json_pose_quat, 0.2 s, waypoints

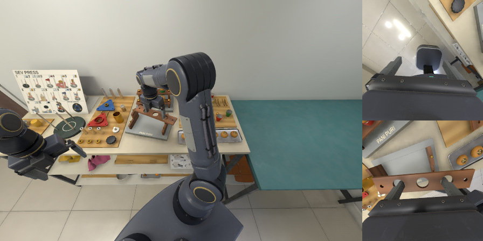R 493 -260 166, -1 0 -100, -91 -40 1, 99. L 420 148 250, 0 0 -100, 0 -100 0, 110. Base. Head -41 50. Camera 31 -51 687, 48 -42 -77, -66 -75 0
{"right": {"position": [0.493, -0.260, 0.166], "rotation": [0.003, 0.838, -0.545, -0.003], "gripper": 0.099}, "left": {"position": [0.420, 0.148, 0.250], "rotation": [0.000, -1.000, 0.000, 0.001], "gripper": 0.110}, "base": [0.000, 0.000, 0.000], "head": [-0.716, 0.874]}

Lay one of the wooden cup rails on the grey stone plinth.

{"right": {"position": [0.530, -0.217, 0.145], "rotation": [-0.002, 0.873, -0.488, -0.002], "gripper": 0.089}}
